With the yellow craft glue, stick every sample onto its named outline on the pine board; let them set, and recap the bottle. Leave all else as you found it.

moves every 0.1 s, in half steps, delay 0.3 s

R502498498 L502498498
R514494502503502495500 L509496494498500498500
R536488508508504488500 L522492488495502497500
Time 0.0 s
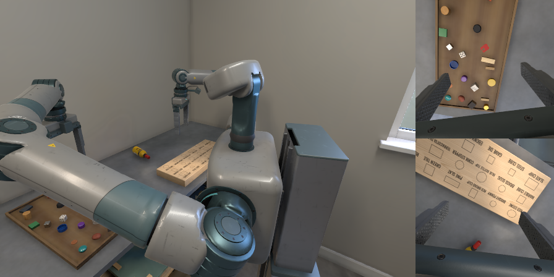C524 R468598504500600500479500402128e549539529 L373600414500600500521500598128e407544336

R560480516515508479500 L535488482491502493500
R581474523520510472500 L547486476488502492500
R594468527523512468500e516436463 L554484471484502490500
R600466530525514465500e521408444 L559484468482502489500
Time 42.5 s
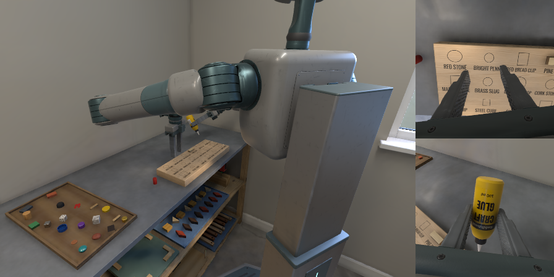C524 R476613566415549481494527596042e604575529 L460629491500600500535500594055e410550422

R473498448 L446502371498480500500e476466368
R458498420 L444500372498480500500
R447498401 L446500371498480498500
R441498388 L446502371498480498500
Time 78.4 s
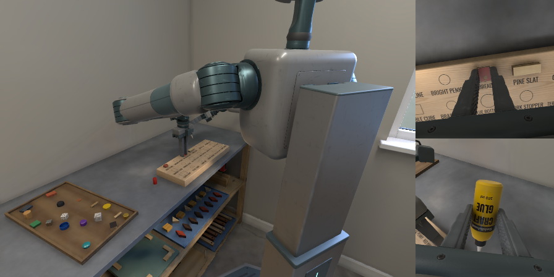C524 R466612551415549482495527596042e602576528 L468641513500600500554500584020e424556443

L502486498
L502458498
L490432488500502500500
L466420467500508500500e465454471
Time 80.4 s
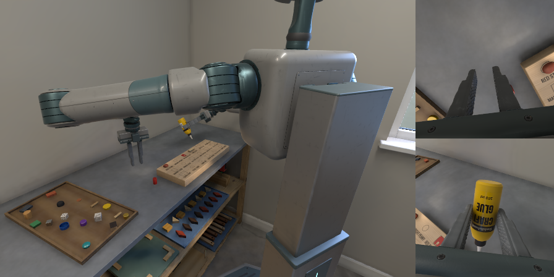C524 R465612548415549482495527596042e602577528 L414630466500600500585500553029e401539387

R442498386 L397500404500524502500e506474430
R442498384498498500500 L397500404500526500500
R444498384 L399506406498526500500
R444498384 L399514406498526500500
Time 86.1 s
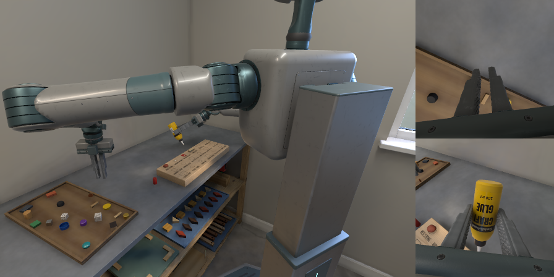C524 R454612528415549482495527596042e596577527 L388631442500600500599500515015e402532362

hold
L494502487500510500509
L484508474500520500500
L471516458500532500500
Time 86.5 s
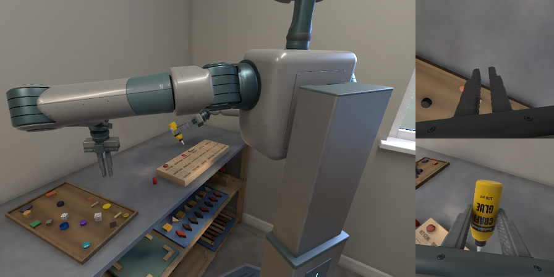C524 R454612528415549482495527596042e597577527 L391631444500600500599500515015e401532365

L465522447500540500500
L460524442500546500500
L459524440500548500500
L460524442500546502500
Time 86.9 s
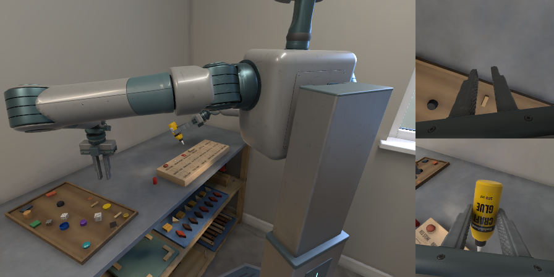C524 R454612528415549482495527596042e597577527 L388633440500600500600500503024e402532363

L463520447500540502500
L471516458500532500500
L479510469500524500500
L489506482
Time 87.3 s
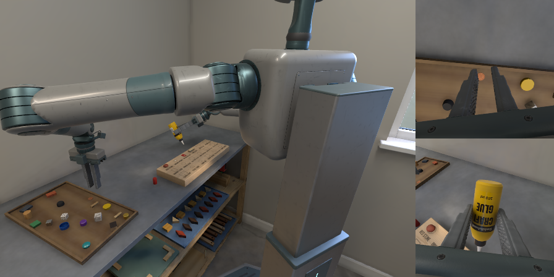C524 R454612528415549482495527596042e597577527 L381638431500600500597500476024e403531358

hold
hold
hold
hold
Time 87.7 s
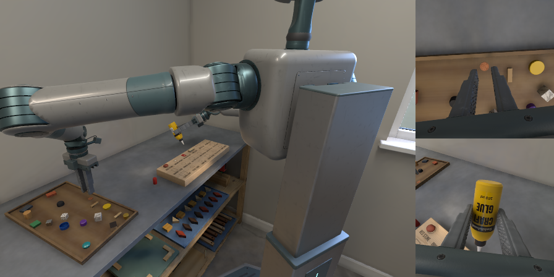C524 R454612528415549482495527596042e597577527 L377640426500600500593500464024e403531356

hold
hold
hold
L502498498
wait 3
L504512499500502500500
L504526501
L504534501
L502534500
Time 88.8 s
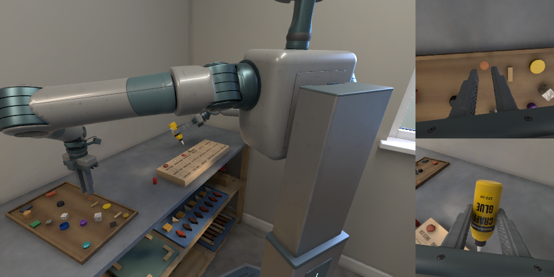C524 R454612528415549482495527596042e597577527 L377640426500600500593500464024e404531355

L502530500
L504526499
L504516499
L502508500
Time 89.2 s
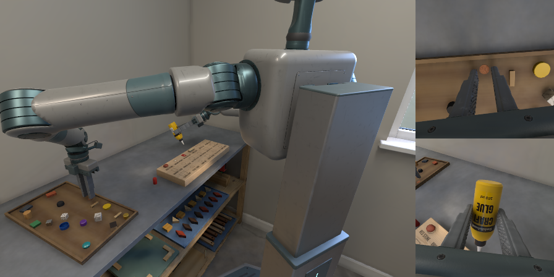C524 R454612528415549482496527596042e597577527 L377646426500600500593500463024e403533358

hold
hold
hold
L502500498500500500492
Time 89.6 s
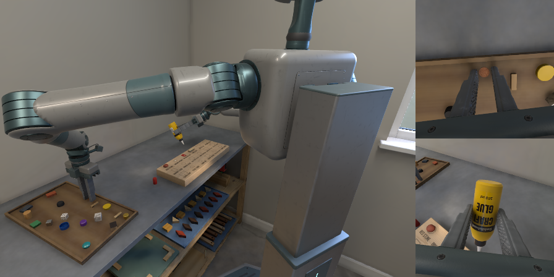C524 R454612528415549482495527596042e597577527 L377649426500600500593500463024e403534359

hold
hold
L504500497500500500497
hold
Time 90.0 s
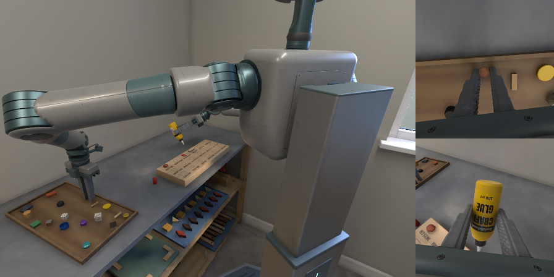C524 R454612528415549482495527596042e596577527 L377649426500600500593500463018e403535359

hold
L504496497
L504472499
L504442501
L514410512
L530396523
L556416545
L580446568
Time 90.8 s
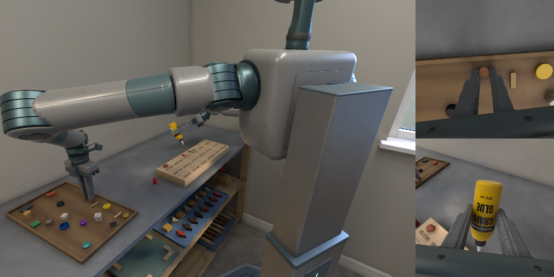C524 R454612528415549482495527596042e597577527 L377646426500600500593500463018e403533357

L595476583e487510553
L603492592500500500500e485516567
L605498592e485520580
L607500592e486522587
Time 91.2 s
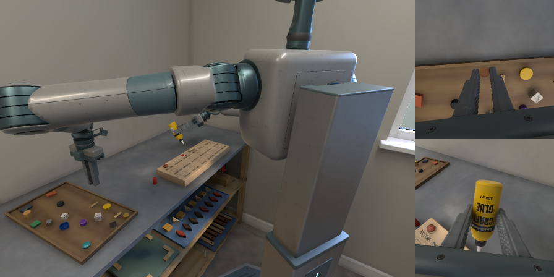C524 R454612528415549482495527596042e597577527 L384632432500600500593500463018e403530356

L607500592e489528593
L607500592e492528599
L607502592
L607502592
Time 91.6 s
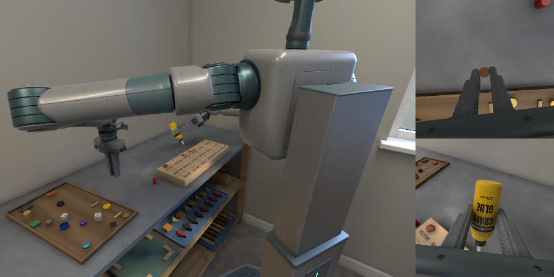C524 R454612528415549482496527596042e597577527 L401632447500600500593500463018e401533367

L607502593
L607502592
L605502592
L605502592e523528622
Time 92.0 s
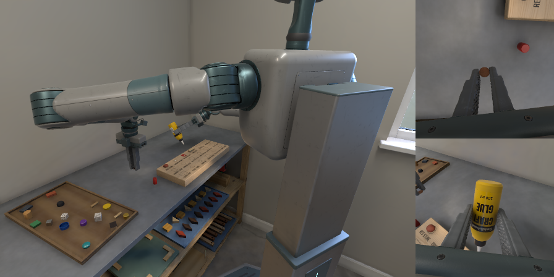C524 R454612528415549482496527596042e597577527 L418632462500600500593500463018e400538383

L607502592e529526623
L605500592502500500500e535522624
L600500587
L588500576
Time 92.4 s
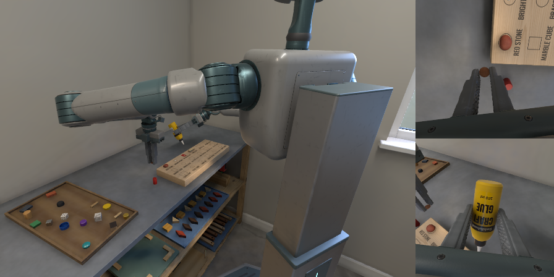C524 R454612528415549482496527596042e597577527 L435633478500600500593500463018e403543402

L571500559
L554500544
L533498527
L518498511
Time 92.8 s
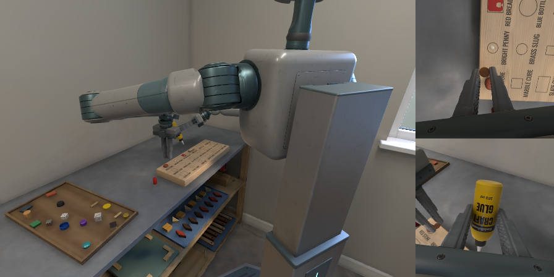C524 R454612528415549482496527596042e596577527 L451633492500600500593500463018e409547421

hold
hold
hold
hold
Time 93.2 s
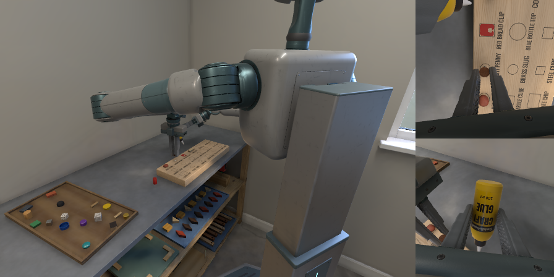C524 R454612528415549482495527596042e596577527 L458634498500600500593500463018e412548428

L501516496
L501532492498498500500
L501538492
L501530494
L501524496
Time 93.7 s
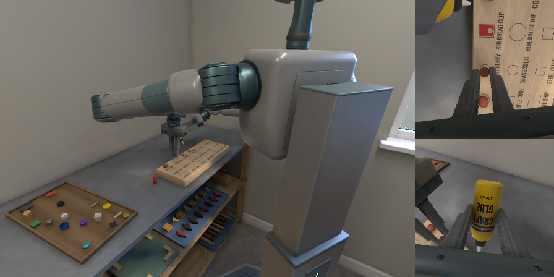C524 R454612528415549482495527596042e596577527 L458635498500600501593500463018e412549428

L502518498
hold
L504504499
hold
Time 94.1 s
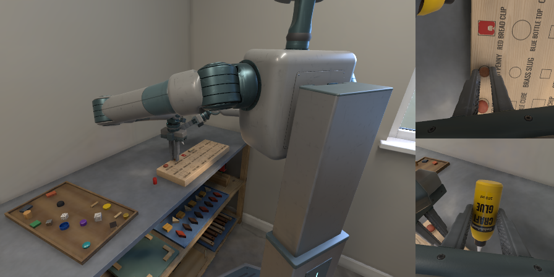C524 R454612528415549482495527596042e596577527 L458640497500600500593500464018e413552428

hold
L502502498500500500514
hold
hold
hold
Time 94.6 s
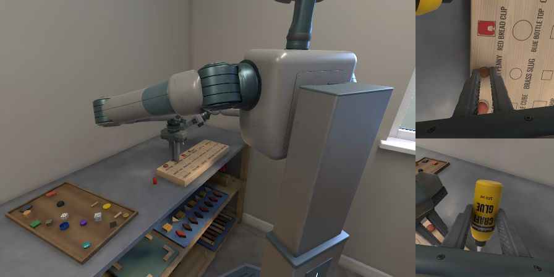C524 R454612528415549482495527596042e596577527 L458641497500600500593500464018e413553428

L500486498
L500460498
L494434487500498500500
L484420464500494500500e475454470
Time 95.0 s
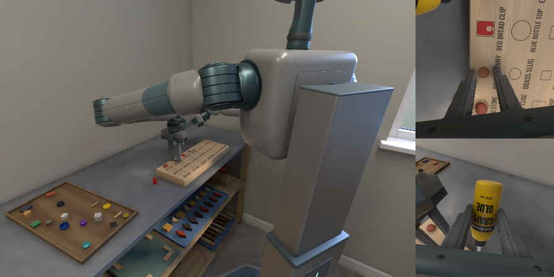C524 R454612528415549482495527596042e596577527 L458641497500600500593500464032e413553428

L467432435500488500500
L452458407500484500500
L443484390500482500500
L438498383498480500500
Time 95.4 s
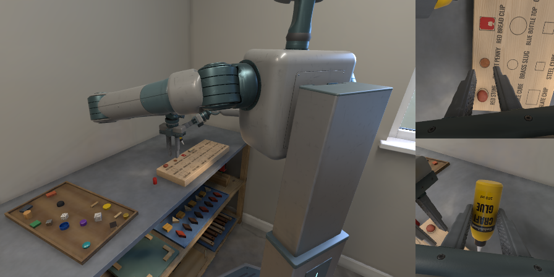C524 R454612528415549482495527596042e596577527 L456632494500600500594500465032e411548425

L437502381498478500500
L437502381498478500500
L437502381500478500500
L437502379500480500500
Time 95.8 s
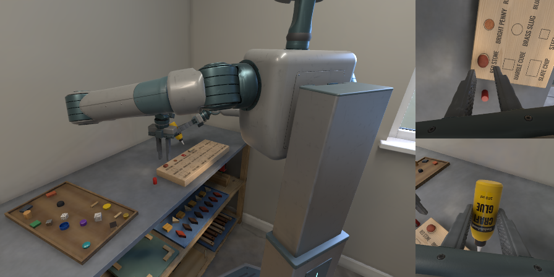C524 R454612528415549482495527596042e597577527 L446629477500600500597500475032e404544408

L437500379500478500500
L437500379498478500500
R499498484 L437500381498478500500
R493498459 L437502381498480500500
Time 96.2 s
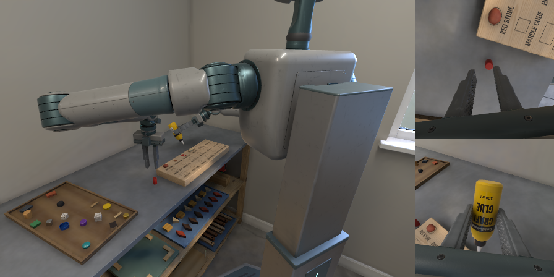C524 R454612528415549482495527596042e597577527 L435630457500600500599500488032e401540385

R485498423 L437502381500480502500
R478498394 L437502379500480502500
R472498373 L437502379500478502500
R471498365 L437502379500478500500
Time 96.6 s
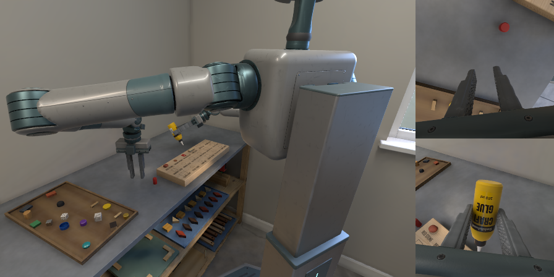C524 R453612524415549482496527596042e596578527 L424630438500600500600500500032e402534363

R469500363 L437508381500478500500
R470500361 L438516383500478500500
R474508371e466540455 L441528390498478500500e532470438
R485524389e469554438 L449536401498480500500e525482453
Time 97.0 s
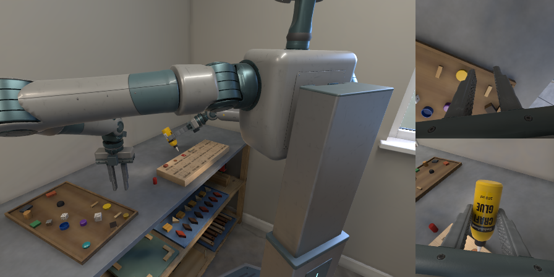C524 R448612504415550482496527596042e592583522 L413631418500600500599500512032e407526344

R496540417 L458538422500484502500
R507548448498498500500 L470534442500488502500
R512538476 L481524461500492502500
L492512479
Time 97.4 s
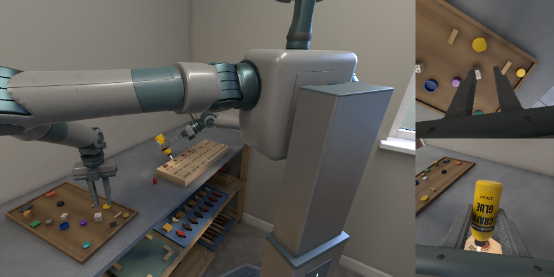C524 R444615484415549482496527596042e585591513 L403636401500600500597500524032e413520332

hold
L502500498
R502500498
hold
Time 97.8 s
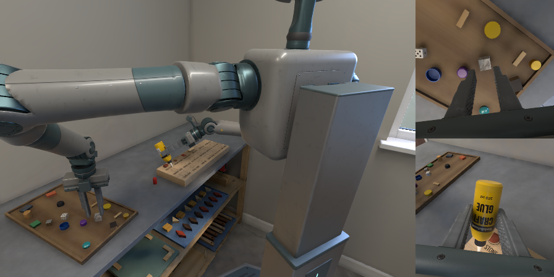C524 R445621480415549482495527596042e586597507 L400640394500600500596500528032e414519330

L502498502
R504496499 L502496514500496500500
L500496524500494500500
L500496522
